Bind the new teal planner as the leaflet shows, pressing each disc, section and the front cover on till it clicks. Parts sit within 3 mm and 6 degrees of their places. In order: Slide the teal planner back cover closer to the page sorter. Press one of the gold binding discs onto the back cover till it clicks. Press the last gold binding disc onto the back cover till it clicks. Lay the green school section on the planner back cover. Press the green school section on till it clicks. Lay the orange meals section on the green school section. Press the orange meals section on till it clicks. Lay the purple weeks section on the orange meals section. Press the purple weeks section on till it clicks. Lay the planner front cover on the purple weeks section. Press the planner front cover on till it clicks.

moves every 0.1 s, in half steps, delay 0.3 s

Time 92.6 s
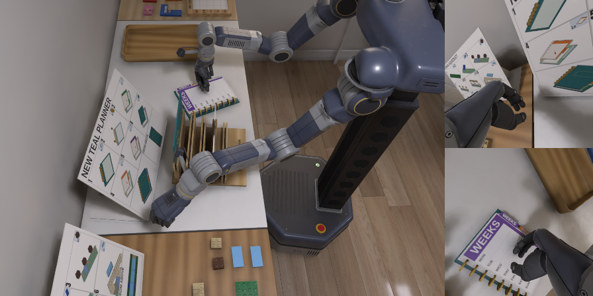C556 R495758499526581448464558573016t515532624i524562625m506562625r490540566l479539560e566720520 L468746355495600498587506550008t515464625i523442626m506442625r490460566l478461559e556723405

R504524498t500499500i500501500m500501500r500500501l500500501
R507528497t499493502i501504501m500508503
R508524495t499491503i502508503m500513506r500500502l500500502
Ri502509504m501516507r500500501
Ri502511504m501518508
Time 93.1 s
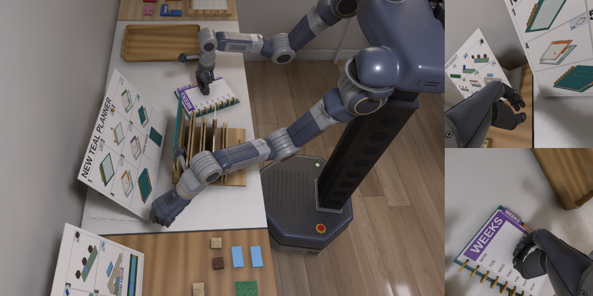C556 R495762497525582448464557574000t516541621i522555623m506551621r490540563l479539557e568721519 L468746355495600498587506550008t515464625i523442626m506442625r490460566l478461559e556723405

Ri503512504m501519507
R508520495i503513504m501521507
R508506495i503514504m501523507
R508488495i503515504m501524507
R506470494498498499500i503514502m501521505
R500452493499496502500m501515503
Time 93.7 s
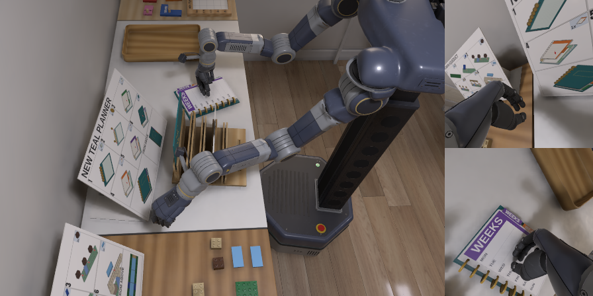C556 R495761497525582449464557574008t515532624i523556624m506554623r490540566l478539559e568721519 L468746355495600498587506550008t515464625i523442626m506442625r490460566l478461559e556723405

R497438477500490507500i499498499m500502500
R497434458504482512500i498492499m499488497
R496438441509476515500i498491499m499485497e475482492
R492442432510474518500m500489497
R491444431510472518500
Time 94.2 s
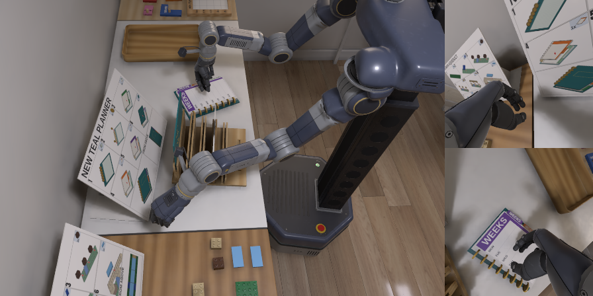C556 R495750493525583451458556572025t515532624i525569627m507576629r490540566l478539559e566720518 L468746355495600498587506550008t515464625i523442626m506442625r490460566l478461559e556723405

R492444429510472518500
R493442430510472518500
R496442430512472519500
R496442430511472521500
R495442431511472521500
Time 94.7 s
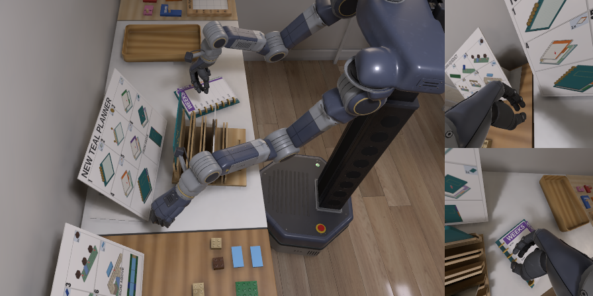C556 R492734474522591466433539563014t515532624i524562626m507562625r490540566l478539559e559715513 L468746355495600498587506550008t515464625i523442626m506442625r490460566l478461559e556723405

R492442432512472519500
R491444431510472518500
R488450432510472518500
R481456432512472519500e474456470
R474460432512472519500
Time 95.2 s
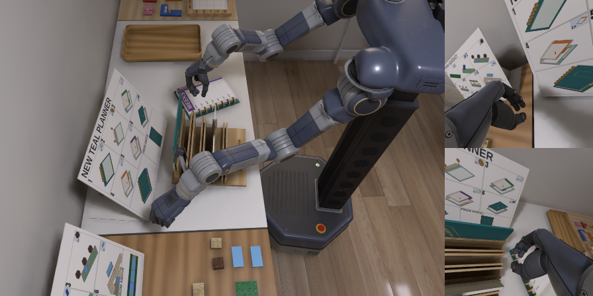C556 R490719455511598482413519545014t515532624i524562626m507562625r490540566l478539559e551707505 L468746355495600498587506550008t515464625i523442626m506442625r490460566l478461559e556723405

R468466434512472519500
R463472435512472519500
R460478438512474519500
R464488448508478517500
R471498459506482513500
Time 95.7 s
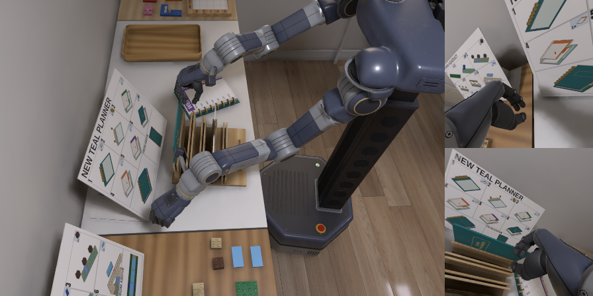C556 R482708437498600495402499520014t515532624i524562626m507562625r490540566l478539559e544695496 L468746355495600498587506550008t515464625i523442626m506442625r490460566l478461559e557723405

R484510476504488509500
R494516491501494505500
R500514500
R502504501
hold
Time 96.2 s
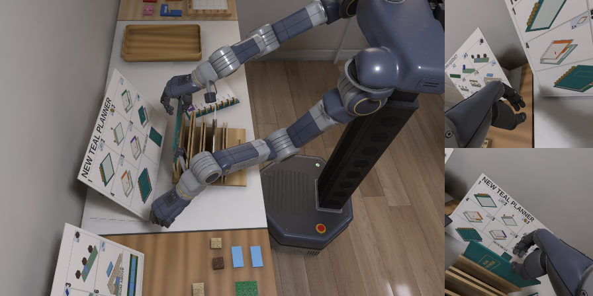C556 R473707425486599501401486503014t515532624i524562626m507562625r490540566l478539559e543689488 L468746355495600498587506550008t515464625i523442626m506442625r490460566l478461559e557723405

hold
R504516505
R504534509t500504500i500494500m500496500
R504538509498500499500t500505500m500495500
R504528505i500493499m500495500
R503514502t500505500i500493499m500495500
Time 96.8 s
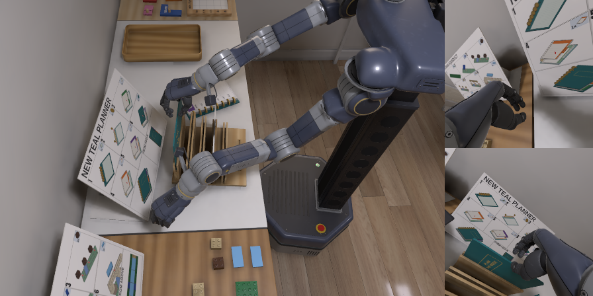C556 R473710425486599501401486503014t515532624i524562626m507562625r490540566l478539559e544690489 L468746355495600498587505550008t515464625i523442626m506442625r490460566l478461559e557723405

Rt500505500m500495500
R503500502t499500500i499500500m500495500
Rt500506498i499497499m499498499
Rt501514495i498493497m499496497r500500498l501500498
R501500503t503522491i498489496m499493495r500500497
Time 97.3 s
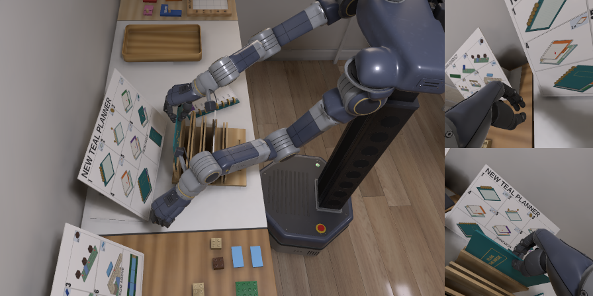C556 R473716426486599500401486503001t515537625i525553626m507555626r490540566l478539559e545694490 L468746355495600498587506550008t515464625i523442626m506442625r490460566l478461559e557723405

R501494503t503522491i497489495m499491495r500500497l501500497
R502470504i497488495r500500497
R502444504r500500497l500500498e485470498
R501426505499500497500r500500497l500500498
R499424513497502493500r500500497l500500498
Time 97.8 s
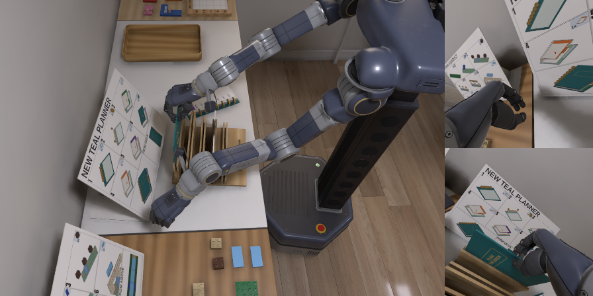C556 R473716426487599500401487503000t515540624i524553626m506554625r490540563l479539557e545694490 L468746355495600498587505550008t515464625i523442626m506442625r490460566l478461559e557723405

R494444534492508486500
R489470556489514479500r500501497l500501498
R486488569489518477500
R485496575488520474500
R488504577486520473500r499501499l500501498
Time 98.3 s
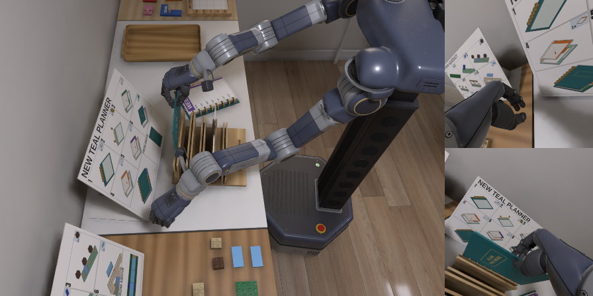C556 R473701428490599499401490505000t515539624i525552625m505553625r490540560l479540554e541685490 L468746355495600498587506550008t515464625i523442626m506442625r490460566l478461559e557723405

R492508577485520474500
R494512578485520474500
R495514581485522474500r500502499
R497516582484522476500
R501520583484522476500e497502543
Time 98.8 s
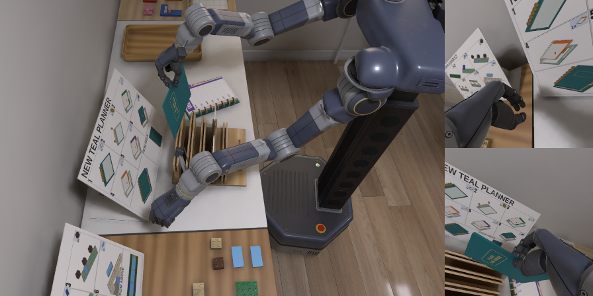C556 R469700449515598484405518523000t515539624i525552625m505553625r490541557l478541551e539683497 L468746355495600498587505550008t515464625i523442626m506442625r490460566l478461559e557723405

R504522585484522476500
R508524587486522477500
R511526586486524477500
R513530586486524477500
R517534583485524479500
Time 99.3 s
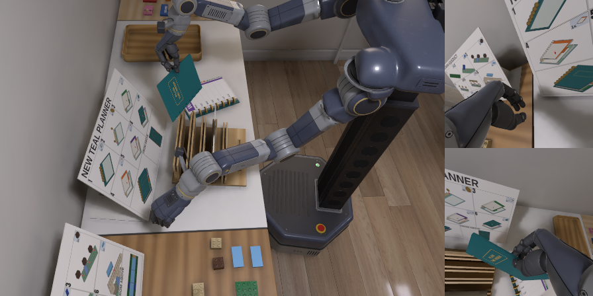C556 R469705468530589467417542536000t515539624i525552625m505553625r490543556l478541551e538684508 L468746355495600498587505550008t515464625i523442626m506442625r490460566l478461559e557723405

R520542582485524479500
R525552578486524477500
R529558572487524476500
R536560567487524476500
R540560565489524477500
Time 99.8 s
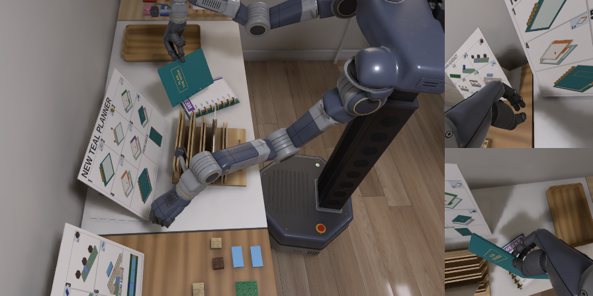C556 R472714493538574445440565546000t515539624i525552625m505553625r490543556l478541551e541689519 L468746355495600498587506550008t515464625i523442626m506442625r490460566l478461559e557723405

R546554559490522478500
R550546549490520478500
R538540530492514483500
R523534512492506490500
R511528502493502496500
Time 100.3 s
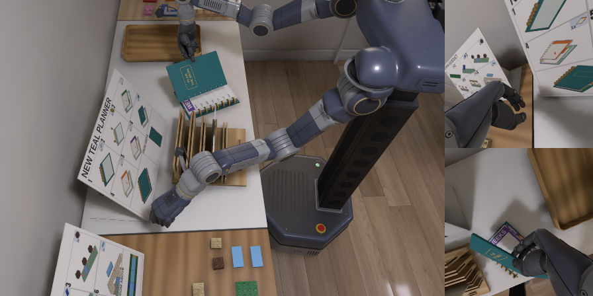C556 R481729509539559429465580548000t515539624i525552625m505553625r490543556l478541551e547698527 L468746355495600498587506550008t515464625i523442626m506442625r490460566l478461559e557723405

R505522499495500497500
R504512498i496488495m500492496
R503502499
hold
hold
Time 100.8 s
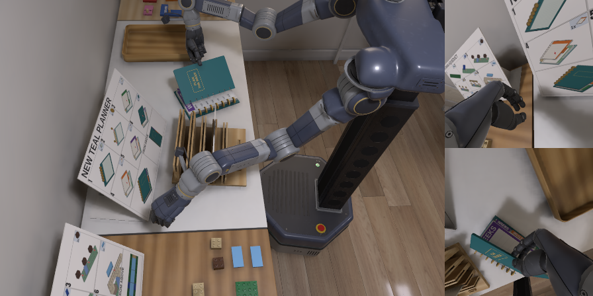C556 R488739514539548422479588543000t515539624i525552625m505553625r490543556l478541551e551702529 L468746355495600498587506550008t515464625i523442626m506442625r490460566l478461559e557723405

R506510494499504497500
R507520488498506492500
R509522485498506492500
R507514485499504495500
R508510486
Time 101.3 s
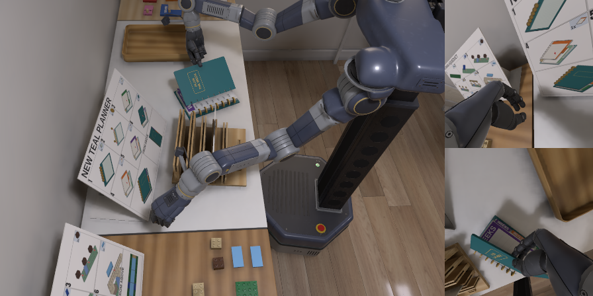C556 R488741513538548421480588544000t515539624i524552625m506553625r490543556l478541551e551702529 L468746355495600498587506550008t515464625i523442626m506442625r490460566l478461559e557723405

R509506489500502500500
R508506491
R505506496
R502508501502500501500
R501514505507500504500
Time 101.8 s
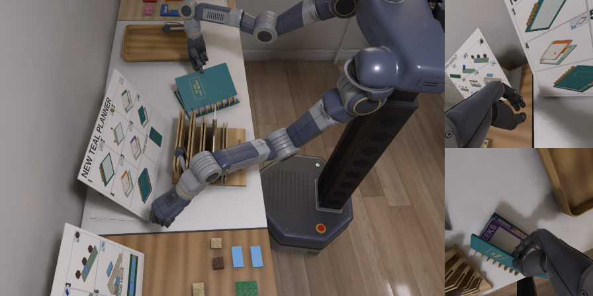C556 R489745510538546419485589543000t515539624i524552625m506553625r490543556l478541551e552704527 L468746355495600498587506550008t515464625i523442626m506442625r490460566l478461559e557723405

R500520507513500506500
R499524509516500508500
R498528508520500510500e512514503
R499530506522500511500e515516502
R500530504522500511500
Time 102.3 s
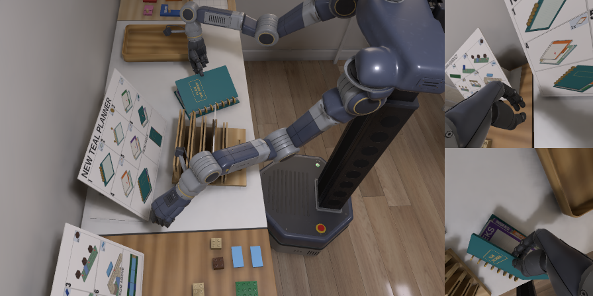C556 R489749510536551422483586548000t515539624i524552625m506553625r490543556l478541551e553706526 L468746355495600498587506550008t515464625i523442626m506442625r490460566l478461559e557723405

R501528503519500511500
R502518501512500507500
Rt502520492i496484493
hold
hold
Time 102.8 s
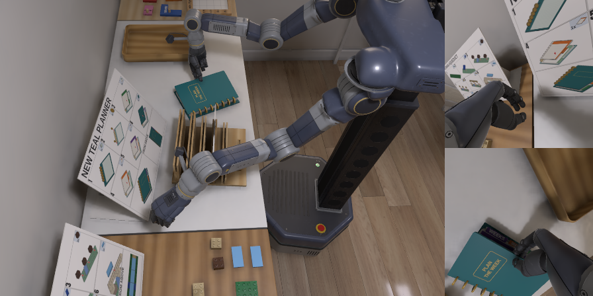C556 R488758512531568433476574563000t515540624i524554626m506555626r490543556l478541551e558711526 L468746355495600498587506550008t515464625i523442626m506442625r490460566l478461559e556723405

R504498498507500504500t501510497i498492497m500495498
R503496495512500507500t501500500i499500500m500499500
R504496493516500508500t500498500i499501500m500501500
R505498491518500509500t500497500i499501499m500502499
R505498491520500510500t500496500i500502499m500503499
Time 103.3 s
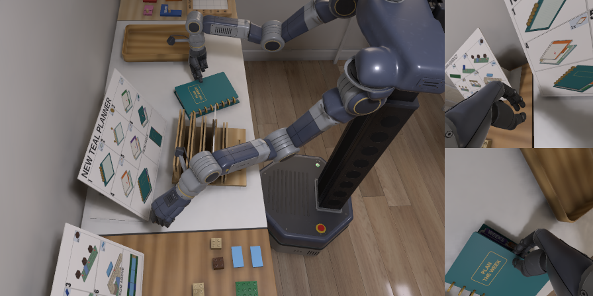C556 R488759512530570435475571565000t515540624i525555626m506556626r490543556l478541551e559712526 L468746355495600498587506550008t515464625i523442626m506442625r490460566l478461559e556723405

R505500491522500511500t500491500i500509499m500507498r500499502l500499501
R505500491523500512500t500482500i501516498m500514498r500497503l501498505
R506500494522500511500i500514498m500511499r500498506l500499504
R504498498t500493501i499505500m500507500r500499504l500499503
R501498503503500502500i499498500m500503500l500500502
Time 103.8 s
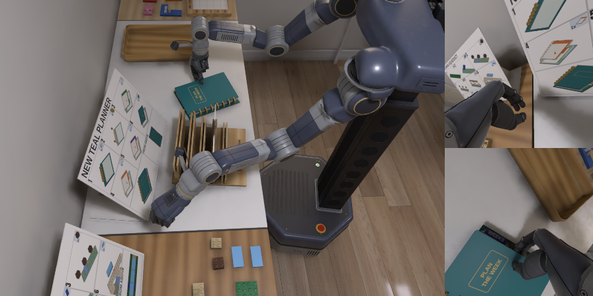C556 R489759511522584450469554578015t515533624i524564626m506563625r490542557l478541551e563716524 L468746355495600498587506550008t515464625i523442626m506442625r490460566l478461559e556723405

R499498506m500501500r500500502
R498498511i500498500r500500502l501500502
R497498512m500498500r500500502
R497498512i500498500m500497500r500500502l500500502
R498498508i500499500r500500502l500500502
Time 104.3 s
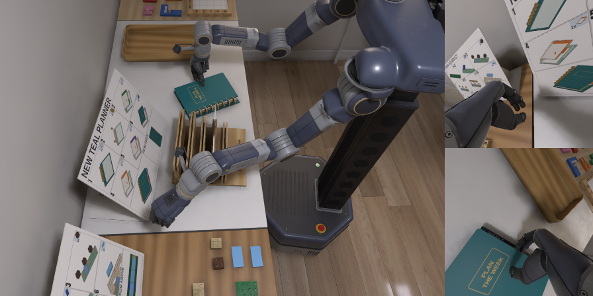C556 R488759511519588457467547582035t515523625i524571625m506574625r490540563l478539556e564718523 L468746355495600498587506550008t515464625i523442626m506442625r490460566l478461559e556723405

Rr500500502
hold
hold
R504502498
R506504494
R507502493
